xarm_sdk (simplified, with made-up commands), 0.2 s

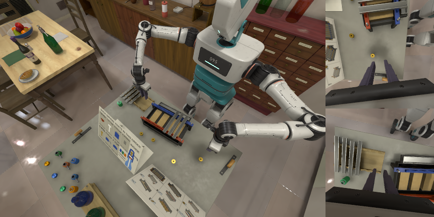R 476 -289 144, 2 1 -100, -15 99 1, 27. L 440 285 193, 0 -1 -100, -97 -24 0, 33. Base. Camera 755 276 986, -31 -40 -86, -73 68 -5
right.set_servo_cartesian([475.5, -289.1, 143.9, 179.6, 1.2, -171.7])
right.set_gripper_position(180)
left.set_servo_cartesian([440.1, 285.2, 192.7, -180.0, -0.5, -76.0])
left.set_gripper_position(221)
base.move(0.0, 0.0, 0.0)

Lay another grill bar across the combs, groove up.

right.set_servo_cartesian([477.5, -333.0, 118.1, 180.1, 0.6, -172.6])
left.set_servo_cartesian([440.3, 285.2, 192.6, -180.0, -0.5, -76.0])
